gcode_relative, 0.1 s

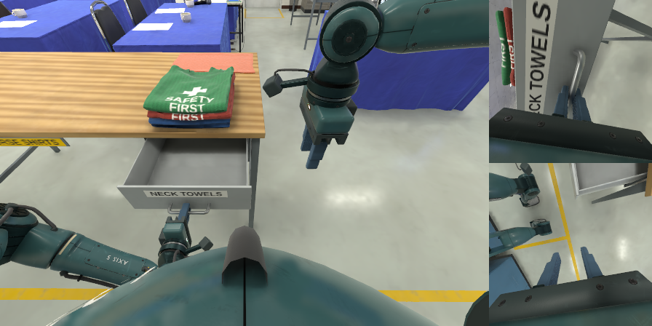R 382 -128 947, -2 -2 -100, 100 1 -2, 39. L 406 179 681, 97 2 -23, -23 0 -97, 10. Base. Head 0 48. Camera 108 0 1225, 67 0 -74, 0 -100 0

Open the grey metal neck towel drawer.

T2 G91 G1 X-2.5 Y0.0 Z0.0 A0.2 B-0.2 C0.0 S0.0
